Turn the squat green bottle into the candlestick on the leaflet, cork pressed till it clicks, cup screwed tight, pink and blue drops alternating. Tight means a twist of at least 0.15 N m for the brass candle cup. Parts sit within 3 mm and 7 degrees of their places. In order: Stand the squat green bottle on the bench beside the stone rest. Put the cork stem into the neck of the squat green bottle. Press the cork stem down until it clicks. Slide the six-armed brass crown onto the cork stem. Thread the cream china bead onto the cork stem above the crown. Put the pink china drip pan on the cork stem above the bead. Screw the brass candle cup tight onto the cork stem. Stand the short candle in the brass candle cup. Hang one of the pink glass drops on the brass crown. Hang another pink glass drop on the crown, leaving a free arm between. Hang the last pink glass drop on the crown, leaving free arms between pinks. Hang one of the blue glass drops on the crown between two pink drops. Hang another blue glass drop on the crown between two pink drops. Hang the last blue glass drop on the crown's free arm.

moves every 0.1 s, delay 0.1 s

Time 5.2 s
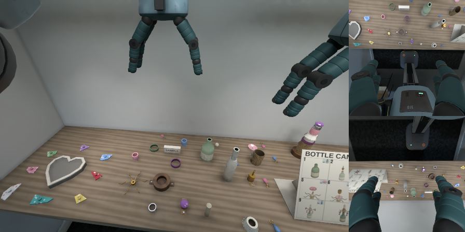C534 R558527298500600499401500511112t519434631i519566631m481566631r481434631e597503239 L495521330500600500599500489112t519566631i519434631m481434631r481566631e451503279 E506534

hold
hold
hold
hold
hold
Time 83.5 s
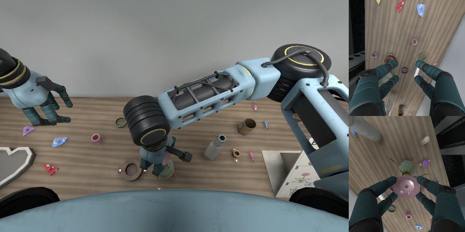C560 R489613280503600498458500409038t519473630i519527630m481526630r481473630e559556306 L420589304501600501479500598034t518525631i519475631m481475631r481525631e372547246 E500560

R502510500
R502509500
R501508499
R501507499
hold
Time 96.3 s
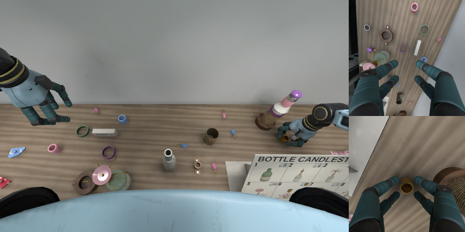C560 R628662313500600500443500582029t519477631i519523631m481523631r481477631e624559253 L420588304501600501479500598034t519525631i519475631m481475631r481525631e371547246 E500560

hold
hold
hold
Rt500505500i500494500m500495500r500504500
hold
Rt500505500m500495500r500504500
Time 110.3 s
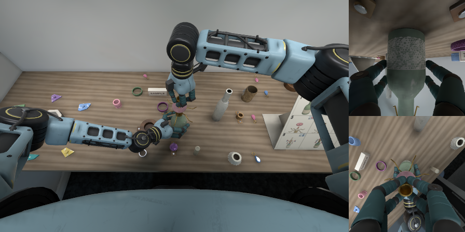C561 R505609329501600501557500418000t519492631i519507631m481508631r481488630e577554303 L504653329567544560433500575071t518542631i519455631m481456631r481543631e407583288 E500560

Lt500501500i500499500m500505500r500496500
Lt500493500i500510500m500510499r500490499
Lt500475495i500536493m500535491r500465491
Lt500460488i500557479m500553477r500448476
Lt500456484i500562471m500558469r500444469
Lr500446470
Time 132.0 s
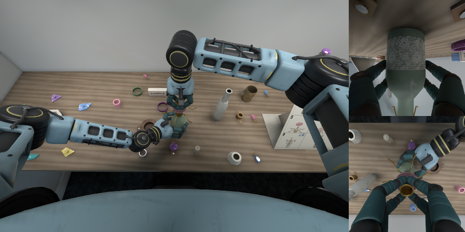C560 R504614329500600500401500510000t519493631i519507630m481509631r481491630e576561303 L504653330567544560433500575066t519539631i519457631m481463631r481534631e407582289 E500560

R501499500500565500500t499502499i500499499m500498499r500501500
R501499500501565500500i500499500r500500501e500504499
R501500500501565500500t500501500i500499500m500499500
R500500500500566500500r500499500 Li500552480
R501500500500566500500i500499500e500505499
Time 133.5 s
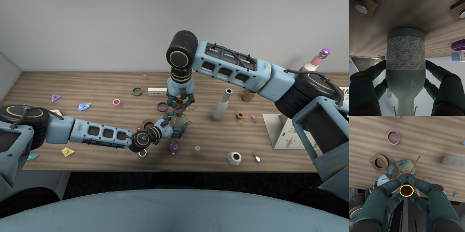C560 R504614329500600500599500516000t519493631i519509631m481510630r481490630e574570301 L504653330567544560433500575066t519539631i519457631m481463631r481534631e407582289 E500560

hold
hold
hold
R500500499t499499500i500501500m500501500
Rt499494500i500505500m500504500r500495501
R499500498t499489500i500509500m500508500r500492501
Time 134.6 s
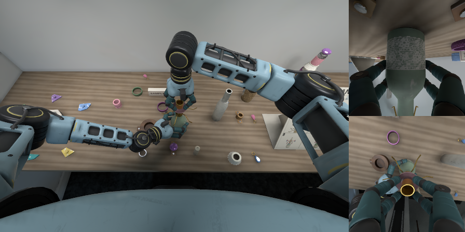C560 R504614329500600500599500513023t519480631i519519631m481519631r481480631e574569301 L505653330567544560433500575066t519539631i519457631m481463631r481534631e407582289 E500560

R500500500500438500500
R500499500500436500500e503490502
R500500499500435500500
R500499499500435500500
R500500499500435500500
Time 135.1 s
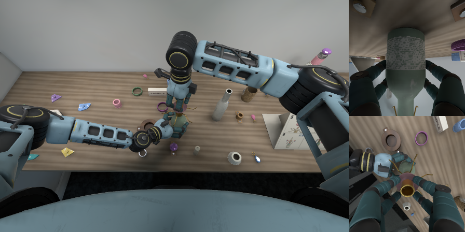C560 R504614329500600500540500591023t519480631i519520631m481520631r481480631e575566302 L504653330567544560433500575066t519539631i519457631m481463631r481534631e407582289 E500560

R500499499500435500500
R500499500500435500500e500491502
R501500499500435500500
R501500499500435500500
R500500499500435500500
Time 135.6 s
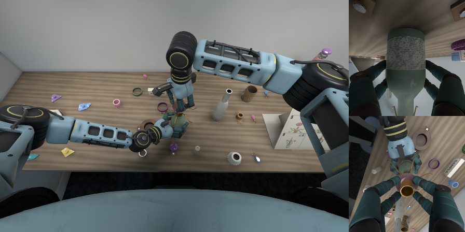C560 R504614329500600500443500582023t519480631i519520631m481520631r481480631e576563303 L504653330567544560433500575066t519539631i519457631m481463631r481534631e407582289 E500560

R500500499500435500500
R500500500500435500500
R500499500500435500500e499492502
R500499499500434499500
R500499499500434499500
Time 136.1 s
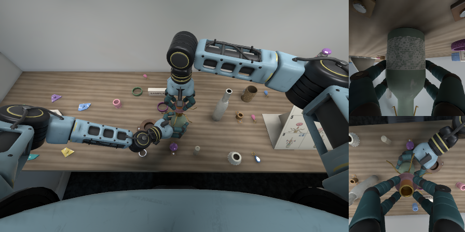C560 R504614329500600500400500495023t519480631i519520631m481520631r481480631e576561303 L504653330567544560433500575066t519539631i519457631m481463631r481534631e407582289 E500560

R500499499500435500500
R500500499500435500500
R500500499500435500500e499494501
R500500499500435500500
R500499499500435500500
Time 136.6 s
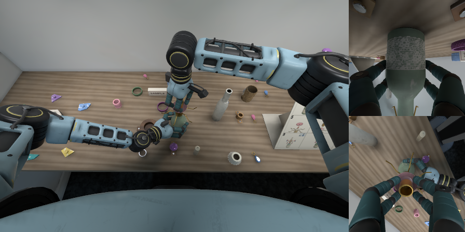C560 R504614329500600500452500412023t519480631i519520631m481520631r481480631e576559303 L504653330567544560433500575066t519539631i519457631m481463631r481534631e407582289 E500560

R500500499500435500500
R500500499500435500500
R500500499500435500500
R500499499501436500500e499494501
R500499499501446500500
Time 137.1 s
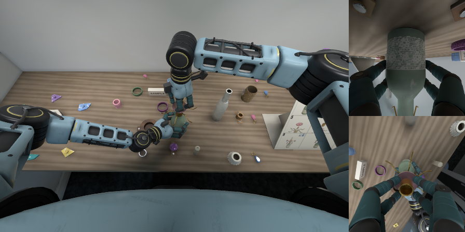C560 R504614329500600500549499413023t519480631i519520631m481520631r481480631e576557303 L504653330567544560433500575066t519539631i519457631m481463631r481534631e407582289 E500560

R500499500500459500500
R500500500500476500500
R500500500500489500500
R500500499
Rt500505500i500496500m500496500r500505500
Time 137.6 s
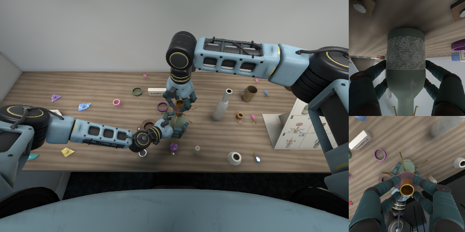C560 R504614329500600500584500446023t519480631i519520631m481520631r481480631e576556304 L504653330567544560433500575066t519539631i519457631m481463631r481534631e407582289 E500560

hold
R500499499t500505500i500496500m500496500
Rt500505500i500496500m500496500r500505500
Rt500505500i500496500m500496500r500505500
Rt500505500i500496500m500496500
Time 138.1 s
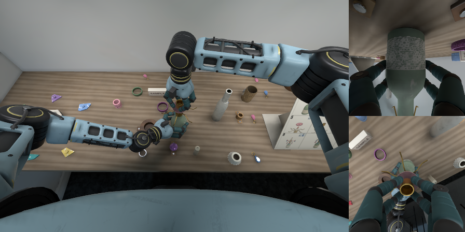C560 R504614329500600500584500445012t519486631i519515631m481515631r481486631e576556304 L504653330567544560433500575066t519539631i519457631m481463631r481534631e407582289 E500560

Rt500501500i500496500m500496500r500504500
Rt500502499i500499500m500499500r500501500
Rt500505498i500495498m500496498r500505498 Li500553480m500549478r500454479
Rt500508497i500491496m500493497r500508496
Rm500493497
Rm500494498
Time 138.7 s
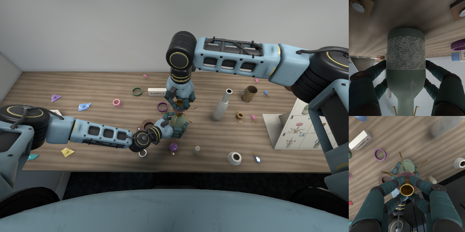C561 R504614329500600500584500445005t519490631i519511630m481509629r481493629e576556303 L504653330567544560433500575066t519539631i519457631m481463631r481534631e407582289 E500560

Rt500507497i500491496m500494498r500506498
Rt500508497i500490496m500493497r500507497
R500500499500502500500t500507498i500491497m500495498r500506498 Lt500464491m501550478
R500500499500511500500t499507497i500491496m500493497r500507497
R500499499500524500500t499504499i500494498m500496499r500505499
R500499498500541500500
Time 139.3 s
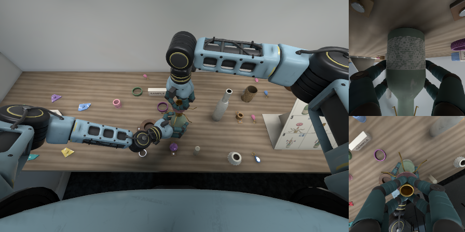C561 R504614329500600500581500442000t519493630i519508629m481507629r481494629e576556303 L504653330567544560433499575066t519539631i519457631m481463631r481534631e407582289 E500560

R500500498500554500500r500505498
R500500498500562500500t499504498i500493497m500494497r500506497e499503500
R500500499500564500500m500494498
R500500499500565500500t499503498i500494498m500495498r500505498
R500500499500565500500i500495499m500496499r500504499e499502500
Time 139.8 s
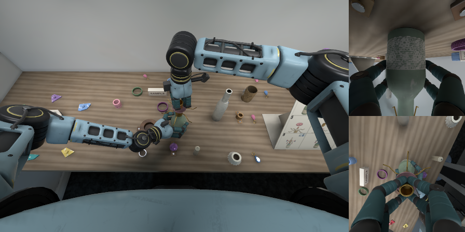C561 R504614329500600500525500403000t519493630i519508630m481508629r481494629e576557303 L504653330567544560433499575066t519539631i519457631m481463631r481534631e407582289 E500560

R500500499500566500500i500494498m500494498r500506498
R500499499500566500500t500506497i500491496m500492496r500508496
R500500498500566500500r500509496
R500500498500565500500t500506498m500493497r500508497
R500499498500565500500m500493497r500508496e499503500
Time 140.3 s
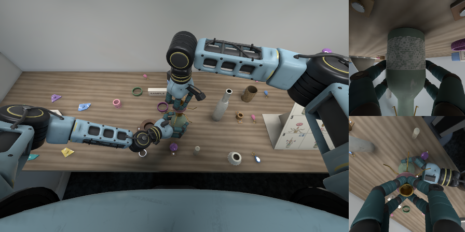C561 R504614329500600500431500428000t519493630i519507630m481507629r481494630e576559303 L505653330567544560433499575066t519539631i519457631m481463631r481534631e407582289 E500560

R500499498500565500500t499506498i500491496m500492497r500509496
R501500499500565500500
R501500499500565500500t499503499i500494498m500495498r500506498
R500500499500566500500t499502500i500496499m500497499r500504499e500504499
R500500498500566500500t499501500i500498499m500498499r500502499
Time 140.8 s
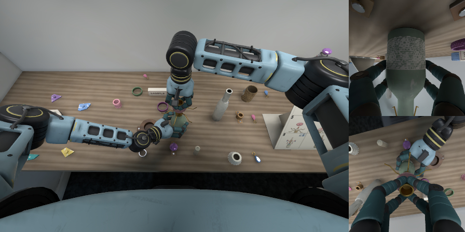C561 R504614329500600500402500521000t519494630i519507630m481507630r481494629e576561303 L504652330567544560433499575066t519539631i519457631m481463631r481534631e407582289 E500560

R500500498500566501500t499500500i500498499m500499500r500501500
R501500498500565501500i500499499m500499500r500500499
R501500499500565501500t500499500r500499500e500505499
R500500499500565500500i500499500m500499500
R500500499500566500500i500499500m500500501r500499501
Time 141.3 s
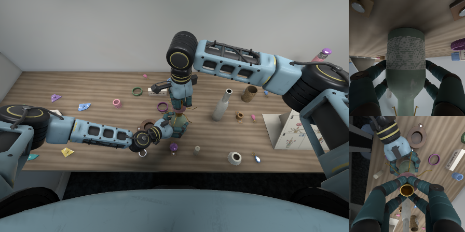C561 R504614329500600500477500597000t519493630i519509630m481509630r481494629e576564302 L504653330567544560433499575066t519539631i519457631m481463631r481534631e407582289 E500560

R500500498500566500500r500499501
R500500498500565500500t499499500m500501500
R500500498500565500500e498506499
R500500498500565500500
R500500499500564500500i500499500r500498501
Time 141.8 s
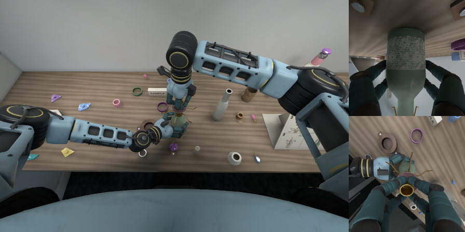C561 R504614329500600500571500571001t519492630i519509631m481509631r481494630e575567302 L504652330567544560433499575066t519539631i519457631m481463631r481534631e407582289 E500560

R500500499500554500500m500499500r500499500
R499500498500542500500t500501499i500498499m500498499r500501499
R499500498500524500500i500497499m500497499
R499500498500511500500
Rt499504499i500494497m500494498r500505498
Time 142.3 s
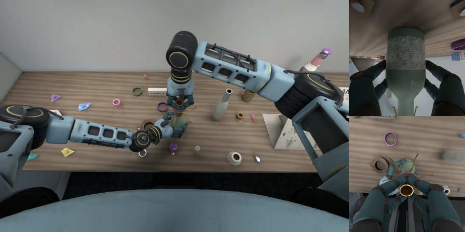C561 R504614329500600500600500505000t519492630i519509630m481509630r481494630e574570301 L504652330567544560433499575066t519539631i519457631m481463631r481534631e407582289 E500560

Rt499506498i500490495m500490496r500509496
Rt499506498i500489495r500510496
R500499499i500490496m500491496r500509496
Rt499501499i500495498m500496498r500503498
Rt499492501i500505500m500506500r500493500 Li501553480m501549478r501454479
Rt499487501i500512501m500512501r500487501
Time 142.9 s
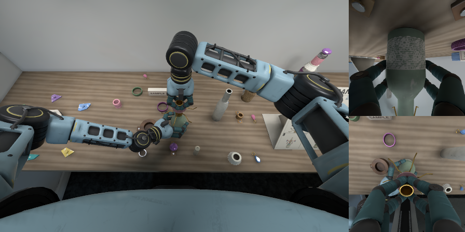C561 R504614329500600500600500500000t519493630i519508630m481507630r481494630e574570301 L504652330567544560433500575066t519539631i519457631m481463631r481534631e407582289 E500560

Rt499487501i500513501m500513501r500486501
Rt500489501i500511501m500511501r500486502
R500500500t500496501i500505501m500505501r500493501
Ri500501500r500498500
Rt500501500r500501500
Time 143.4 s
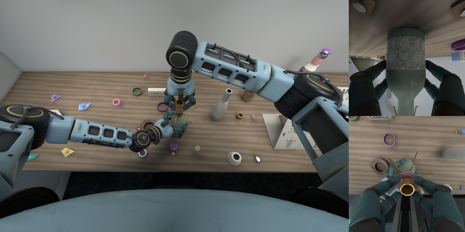C560 R504614329500600500600500500026t519478631i519521631m481521631r481479631e574570301 L505653330567544560433500575066t519539631i519457631m481463631r481534631e407582289 E500560

Rm500499500
R499500499501498500500
R499500499501489500500t500501500
R500500499500476500500e500494502
R500500500500459500500
R500500500500446500500
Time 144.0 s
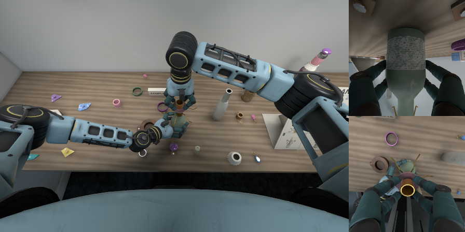C560 R504614329500600500600500508024t518480631i519520631m481520631r481480631e574569301 L505653330567544560433500575066t519539631i519457631m481463631r481534631e407582289 E500560

R500499499500438500500
R500500499500435500500 Li501553480m501549478r501454479
R500500499500435500500e502490502 Li501553480m501549478r501454479
R500499500500435500500 Li501553480m501549478r501454479
R500499499500435500500 Li501553480m501549478r501454479
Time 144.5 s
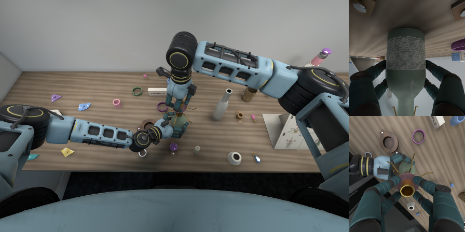C560 R504614329500600500550500587024t518480631i519520631m481520631r481480631e575566302 L505653330567544560433500575066t519539631i519457631m481463631r481534631e407582289 E500560

R500499499500434500500 Li501553480m501549478r501454479
R500500499500434500500 Li501553480m501549478r501454479
R500500499500434500500 Li501553480m501549478r501454479
R500500500500435500500e500491502 Li501553480m501549478r501454479
R500499500500435500500 Li501553480m501549478r501454479
